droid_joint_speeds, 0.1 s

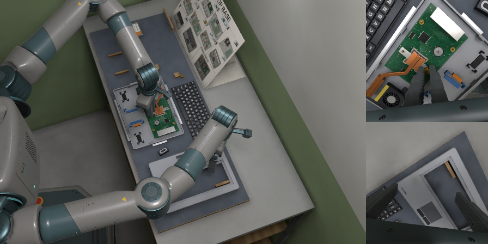R joints 90 -3 -91 47 -90 89 -104, 746 51 970, 0 0 -100, -45 -89 0, 128. L joints 104 52 -124 118 86 -66 -143, 520 300 887, 0 0 -100, -47 -88 -1, 12. Torso joints 722. Base. Camera 525 -632 2510, 6 47 -88, 99 -11 1

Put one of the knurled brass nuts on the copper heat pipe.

[0.00, 0.00, 0.00, 0.00, 0.00, 0.00, 0.00, 0.00, -0.02, 0.02, 0.02, -0.01, 0.01, 0.00, -0.43, 0.79, 0.000, 0.000, 0.000, 0.00]
